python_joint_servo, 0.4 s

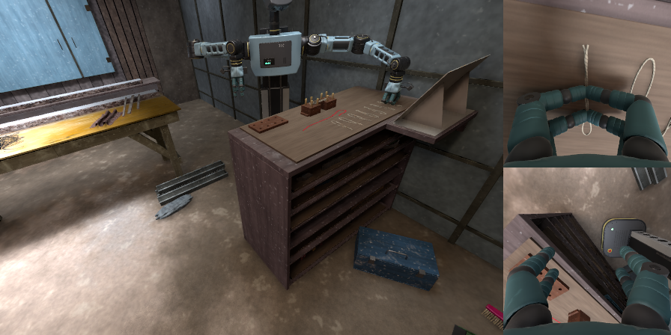R joints 108 61 -98 121 -78 93 59, 398 -215 1028, 0 0 -100, -100 0 0, 89, tips 18 -53 131, 19 53 131, -19 53 131, -19 -53 131. L joints 52 88 -65 71 -87 77 -64, 383 625 884, 1 0 -100, 69 -73 0, 0, tips 19 3 110, 19 -6 110, -19 -5 110, -19 5 110. Torso joints 696. Base. Camera 1682 -66 1403, -82 -8 -57, -4 100 -8
right.servo_j([1.889, 1.071, -1.706, 2.118, -1.366, 1.616, 1.037])
right.gripper.move(0.089)
right.move_thumb(0.018, -0.053, 0.131)
right.move_index(0.019, 0.053, 0.131)
right.move_middle(-0.019, 0.053, 0.131)
right.move_ring(-0.019, -0.053, 0.131)
left.servo_j([0.910, 1.533, -1.141, 1.239, -1.515, 1.339, -1.118])
left.gripper.move(0.000)
left.move_thumb(0.019, 0.003, 0.110)
left.move_index(0.019, -0.006, 0.110)
left.move_middle(-0.019, -0.005, 0.110)
left.move_ring(-0.019, 0.005, 0.110)
torso.move(0.696)
base.move(0.000, 0.000, 0.000)

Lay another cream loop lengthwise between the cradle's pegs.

right.servo_j([1.890, 1.074, -1.705, 2.121, -1.366, 1.617, 1.037])
right.gripper.move(0.090)
left.servo_j([0.958, 1.604, -1.082, 1.402, -1.530, 1.447, -0.909])
left.move_thumb(0.019, -0.011, 0.096)
left.move_index(0.019, 0.015, 0.088)
left.move_middle(-0.019, 0.016, 0.088)
left.move_ring(-0.019, -0.016, 0.088)
